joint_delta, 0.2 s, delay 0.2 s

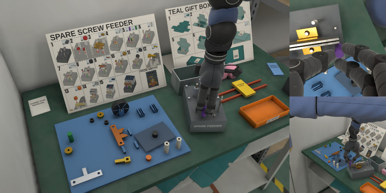R joints 87 61 -116 119 -63 -13 20, 564 -362 126, -2 5 -100, -58 81 5, 2, tips 0 -15 176, 15 16 178, -15 5 177. Torso joints 898. Base. Camera 268 198 734, 52 -51 -69, -69 -72 0

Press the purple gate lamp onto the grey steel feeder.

R496499500498503498499498t500504499i500493497m500500500 B500500500
